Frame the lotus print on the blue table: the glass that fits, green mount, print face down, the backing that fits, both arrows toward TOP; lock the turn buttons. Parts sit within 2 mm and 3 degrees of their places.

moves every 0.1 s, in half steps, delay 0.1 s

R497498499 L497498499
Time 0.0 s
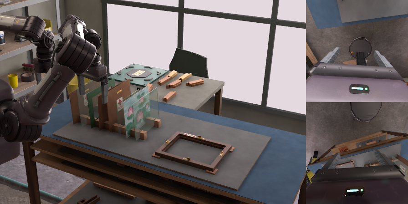C524 R446663623500600500424500565110e446596548 L393678677500600500576500435110e317602679

R497496499 L497496499
R499486498e500486504 L497486499e504488500
R499472498e501472504 L497472499e504472500
R497460497e502462506 L499460498e504462500
R497452497e498456505 L497452497e504458499
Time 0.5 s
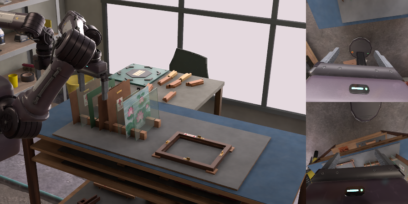C524 R446659623500600500424500565110e445593548 L393673677500600500576500435110e317599679

R497448499e496454506 L497448497e504456499
R497450499e496456506 L497450499e504456499
R497456499e498458505 L499456498e506458500
R497460499e500460504 L499460498e504460500
R497462499e502462506 L499464498e505462502
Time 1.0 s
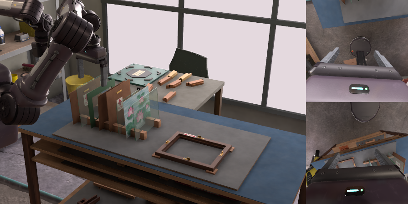C524 R446646623500600500424500565110e445581548 L393660677500600500576500435110e317587678

R497462499e502462506 L497462499e505462502
R499458496e500460504 L497458499e504460500
R499460496e501460504 L497458499e504460500
R497458499e500460506 L497458497e504460500
R497460499e502460506 L497462497e504462500
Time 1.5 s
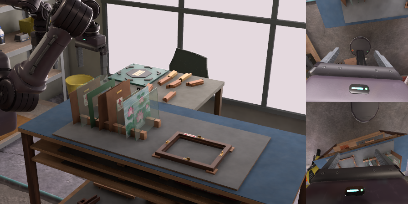C524 R446635623500600500424500565110e445570548 L393649677500600500576500435110e317576678

R497462499e502460506 L497462499e505462502
R497466499e506462504 L497466499e506462504
R497476499e506470504 L499476498e506470504
hold
hold
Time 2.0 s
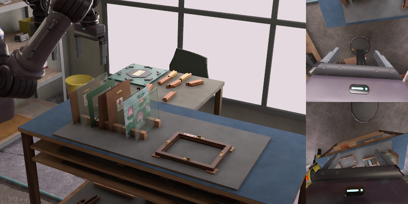C524 R446627623500600500424500565110e446559548 L393641677500600500576500435110e317565679

hold
hold
hold
hold
B501499505
B504497514
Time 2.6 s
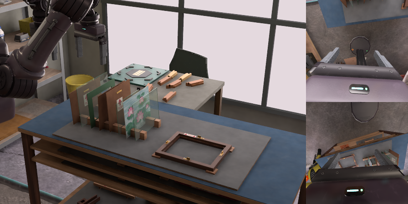C524 R446627624500600500424500565110e446559548 L393641677500600500576500435110e317565679

B508494524
B511491533
B513489542
B515488550
B518487557
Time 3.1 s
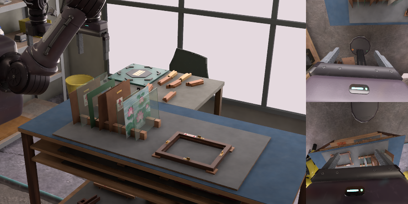C524 R446627637500600500417500555110e454559559 L387641683500600500583500445110e313565677

B520485564
B522484570
B523483574
B524482576
B525482578
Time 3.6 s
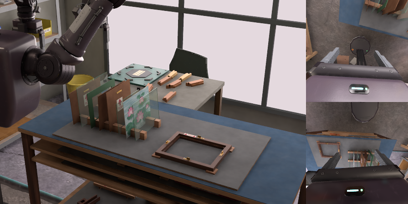C524 R441627665500600500405500532110e468559590 L372641694500600500595500468110e302565669

R499498496 B525482579
B525482580
B524482578
B523483574
B522484570
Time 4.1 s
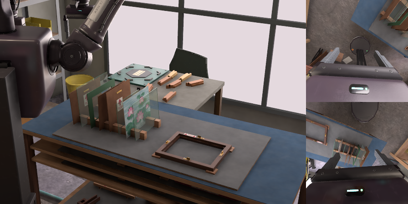C524 R427627694500600500400500502110e474559631 L352641702500600500600500498110e292565657

B520485565
B518486559
B516488552
B514489545
B511491536
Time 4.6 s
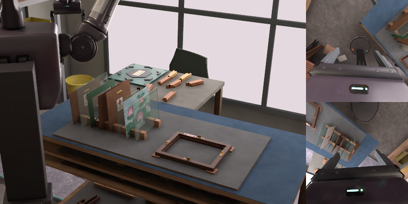C524 R410627713500600500402500479110e470559664 L335641703500600500598500520110e287565645

B508494526
B505496516
B502498507
hold
hold
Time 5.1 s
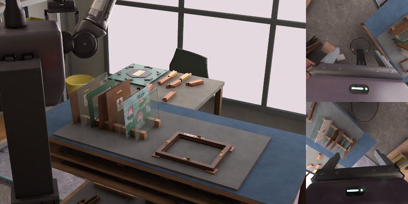C524 R404627718500600500404500472110e467559676 L330641703500600500596500527110e286565641

hold
hold
hold
R514510499500504500460e507500495
R532522494500508500460e521502483
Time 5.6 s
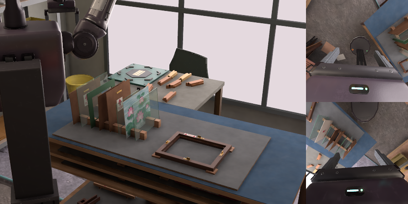C524 R404627718500600500404500473110e467559676 L330641703500600500596500527110e286565641

R555536492500514500460e537506473
R572550491500518500500e550520480
R581558492500520500500e557528482
R586562495502522499460e555528475
R586562495502524499460e547524467
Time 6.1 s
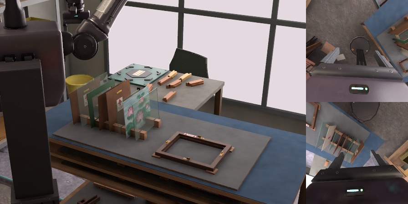C524 R422640717500600500401500488076e479563670 L330641703500600500596500527110e286565641

R583560492500522500460e540520465
R582560490499522498460e538522470
R584560491499522498460e532522472
R585562493501524497472e530522471
R585562493501524497500e533528474
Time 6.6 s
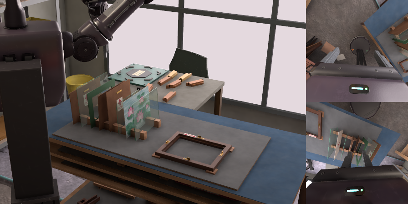C524 R445657716500600500400500510030e492571660 L330641703500600500596500527110e286565641

R587560492499522498500e531534481
R587560492499522498500e526532484
R587562492500524494500e518524486
R584562491499524492500e512516493
R586560490497522493500e511516500
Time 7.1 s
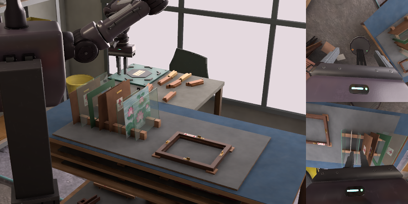C524 R469675715502600499405502531018e500579653 L330641703500600500596500527110e286565641

R584560491497522493500e514524503
R574562491500520494500
R562560493500516494500
R538548494
R515534494499504498500
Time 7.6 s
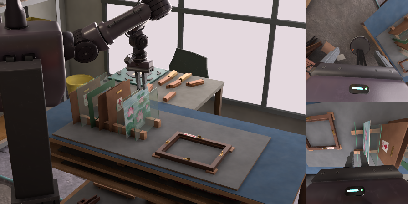C524 R489692713506600496412507548018e503585654 L330641703500600500596500527110e286565641

R500516496
hold
hold
hold
hold
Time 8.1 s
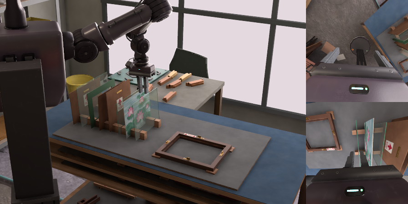C524 R490696713507600496413508548018e504587655 L330641703500600500596500527110e286565641

hold
hold
R496496495
hold
R498496494
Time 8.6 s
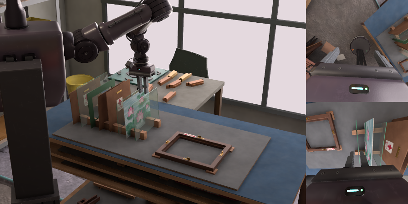C524 R489695713507600496413508548018e503587655 L330641703500600500596500527110e286565641

hold
hold
hold
R495510498499498498500
R490522497500498496500
R494534496
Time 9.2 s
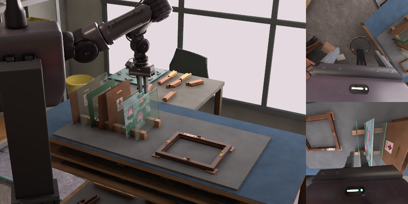C524 R489696713507600496413508548018e504587656 L330641703500600500596500527110e286565641

R499542496
R500536496
R502524495
R500510496
hold
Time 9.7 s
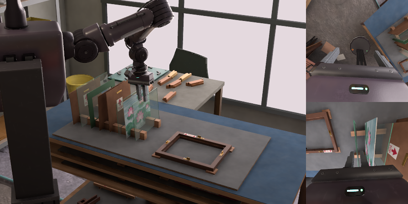C524 R489706713508600496413509548018e505593659 L330641703500600500596500527110e286565641

hold
R497498497500500500482
R499498498
hold
hold
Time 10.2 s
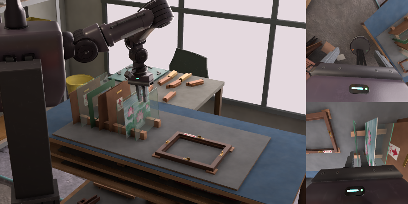C524 R489706713508600496413509548018e505593659 L330641703500600500596500527110e286565641

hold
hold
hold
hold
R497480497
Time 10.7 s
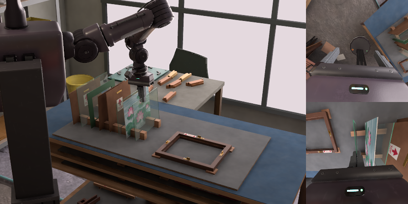C524 R489706713508600496413509548001e505593659 L330641703500600500596500527110e286565641

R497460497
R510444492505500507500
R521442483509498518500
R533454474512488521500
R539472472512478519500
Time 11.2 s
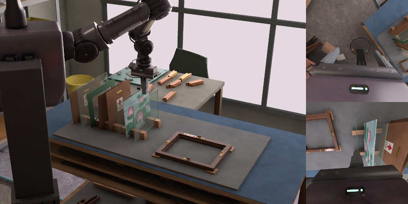C524 R492695711500600500411500546000e503584651 L330641703500600500596500527110e286565641

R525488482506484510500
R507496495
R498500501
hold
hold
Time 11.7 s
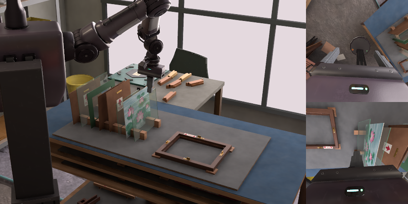C524 R497693709493600504408492538000e501579643 L330641703500600500596500527110e286565641

hold
R498498494500500500518
R489502500498504494500
R477504507494506490500
R464508512492510484500
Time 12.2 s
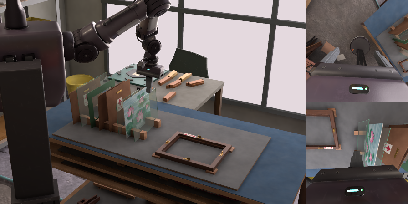C524 R495693708496600503408495540000e501579644 L330641703500600500596500527110e286565641

R456510513490514480500
R462508508491512482500
R475504503493506488500
R487500501
R497498497499502498500
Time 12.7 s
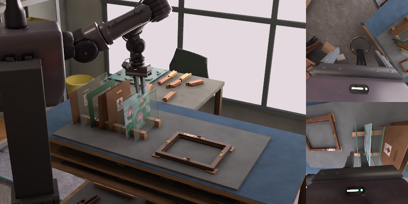C524 R486695712510599495413511547018e503587656 L330641703500600500596500527110e286565641

hold
hold
hold
R499510496
R500524496
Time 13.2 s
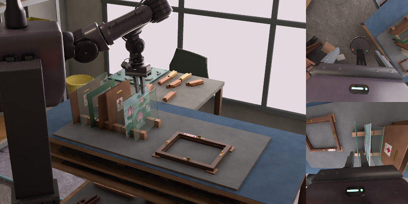C524 R486695712510599494413512548018e504588657 L330641703500600500596500527110e286565641

R502536495
R504540494503500501500
R504534494
R500522496
R498510494
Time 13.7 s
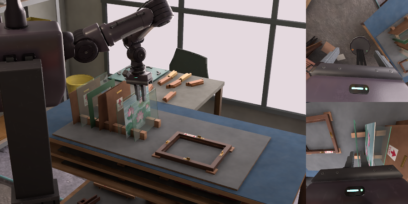C524 R487705711510599495413511548018e505592659 L330641703500600500596500527110e286565641

L497500497
hold
R499498498500500500482
hold
hold
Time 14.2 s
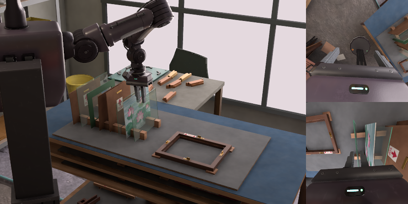C524 R487706711510599495413511548018e505593659 L330641703500600500596500527110e286565641

hold
hold
hold
hold
hold
R497478497
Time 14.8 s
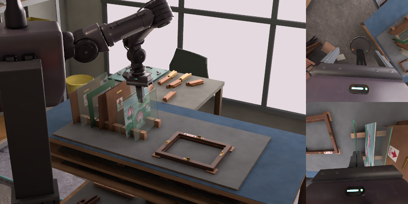C524 R487706711509599495413511548001e505593659 L330641703500600500596500527110e286565641

R499460496
R510446492505500509500
R523442482511498517500
R535452474512490521500
R540468471511480522500
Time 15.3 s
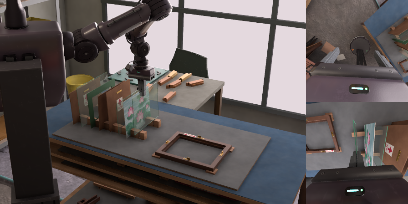C524 R490696710503600499412503548001e503583651 L330641703500600500596500527110e286565641

R534484476507472512500
R526494484503466503500
R518498486500464500500
R518498485500464500500
R519496482502464499500
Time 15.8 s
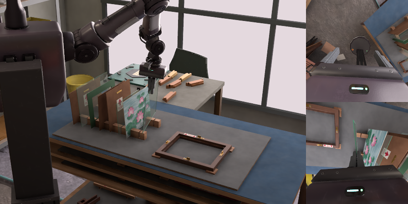C524 R498692704492600503403491522001e499576642 L330641703500600500596500527110e286565641

R520496479502464499500e490484506
R521498477503464501500e489486511
R525498475501464502500
R530498473498464501500
R535498469498464501500
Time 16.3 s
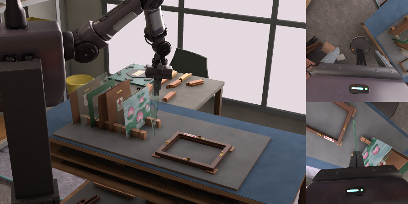C524 R504692699490599500401490487001e496572642 L330641703500600500596500527110e286565641

R539500461499464503500
R543498456497464503500
R544498453497464503500
R548500451495464504500
R548500453495464504500
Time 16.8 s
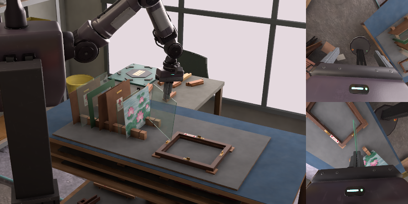C524 R516693690488599494412487455001e494570645 L330641703500600500596500527110e286565641

R547500454495464504500
R547500454495464504500
R547500454497464503500
R546498452497464503500
R548498451495464504500
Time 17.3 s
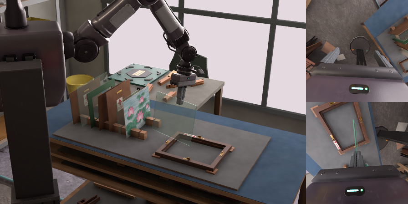C524 R529694678488598485433481428001e493570651 L330641703500600500596500527110e286565641

R550498451495464504500
R548500453495464504500
R544506457497468503500
R536512465496474501500
R521520477498484501500
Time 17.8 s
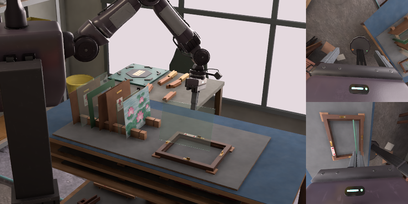C524 R543695665490597477461475411001e494573657 L330641703500600500596500527110e286565641

R508524488500494500500
R500514494500498500500
hold
hold
hold
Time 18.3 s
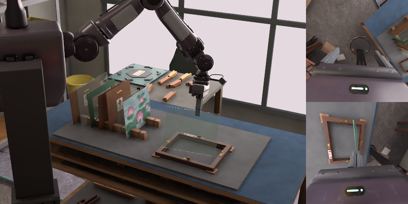C524 R546699663491597476469474409001e496576659 L330641703500600500596500527110e286565641

R499498498
hold
R499500496
R497512497
R496524500
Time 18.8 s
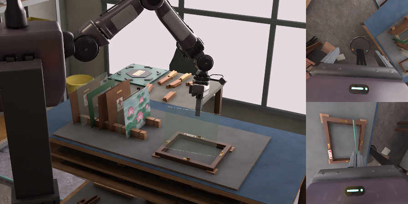C524 R546700663491597476469474409001e497577659 L330641703500600500596500527110e286565641

R496526500
R497522497
R494512485500508500500
R492500475500518500500
R490496469500520500500
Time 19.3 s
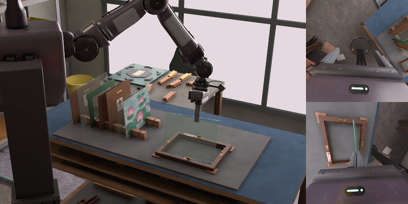C524 R545706661490597476465474410001e499581659 L330641703500600500596500527110e286565641

R490496469500518500500
R492498475500514500500
R493498483500508500540e498500501
R496498491500502500540
R497498493500500500540
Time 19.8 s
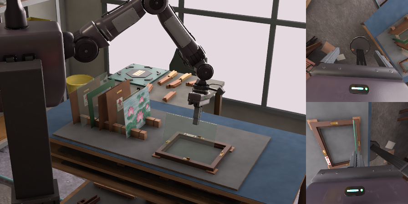C524 R544706656488597478454475415001e499580655 L330641703500600500596500527110e286566641

R496498495498500501540
R497498497498500501540
R499498496501500502540
R499498496501500502538
R499498498
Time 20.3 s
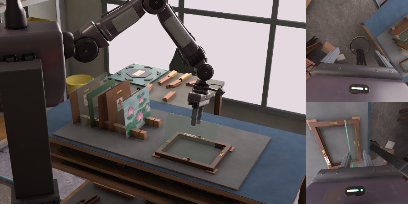C524 R543706655487597478454474415044e499580655 L330641703500600500596500527110e286566641

hold
hold
R499498498
R505504509
R511510522
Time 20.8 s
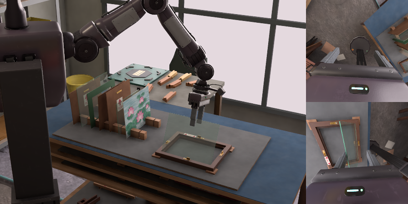C524 R544706656487597478454474415061e499580656 L330641703500600500596500527110e286566641

R518520536
R524532546
R527540547
R526546544
R522552541
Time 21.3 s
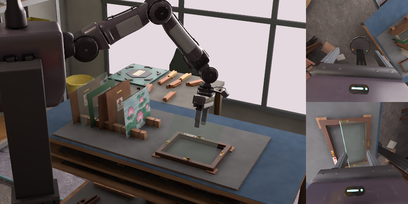C524 R550714667486596478454474415061e504590660 L330641703500600500596500527110e286566641

R520556535
R516560530
R514560525
R509556518501498497500
R509546512e505592490
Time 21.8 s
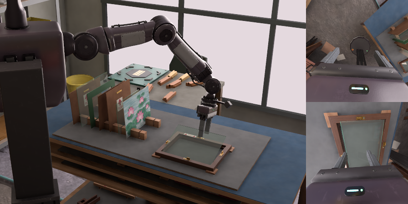C524 R555731677486597478454474415061e508610665 L330641703500600500596500527110e286566641

R514532503502500495500e505598479
R500522494499502498500e494592490
R489510494499500503500e491562505
R486502503e492534512
R494496502500500500500e494518513
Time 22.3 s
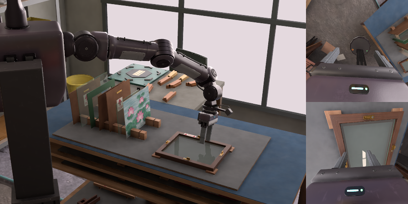C524 R557739678487597478454474415061e508633662 L330641703500600500596500527110e286566641

R499496503e496512517
R499496503e495512515
R501496502e492510514
hold
hold
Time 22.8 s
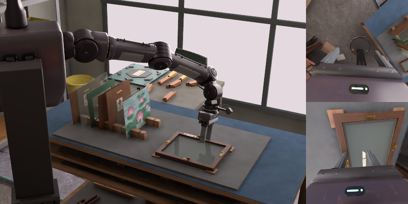C524 R557739680487597478454474415061e506636665 L330641703500600500596500527110e286565641

R494496496
hold
R496496495
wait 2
R494484496
R493468498500498500460e514450482
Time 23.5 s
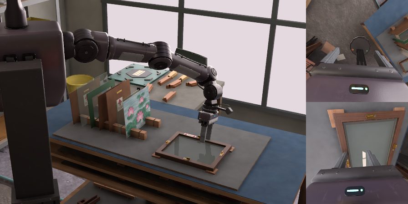C524 R557738680487597478454474415061e506636666 L330641703500600500596500527110e286565641

R495464504501496497460e517424483
R479472508502492499460e508418499
R469480510501492502500e501430513
R471482509501492502473e498446511
R475482508503492501500e496462506
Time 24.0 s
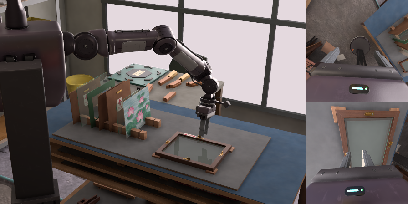C524 R555732682488597477458474413031e508618664 L330641703500600500596500527110e286566641

R478478509503492501500
R470476512502488499500
R448464527503480501500
R430450542504472500500
R422446547504468500500
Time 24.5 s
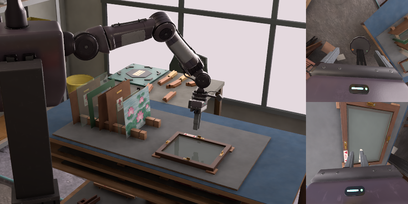C524 R546726687490597478469476408018e507605665 L330641703500600500596500527110e286565641

R420446548505468502500
R423448545503468503500
R426448546503468503500
R426448546505466502500
R424448547505468502500
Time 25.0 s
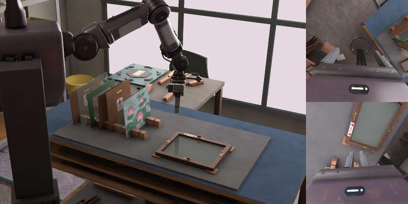C524 R525712701496598479498479402018e501589666 L330641703500600500596500527110e286565641

R422448547504468500500
R421448546503468501500
R424448547503468503500
R424452547505468502500
R420458548505470502500e469476525
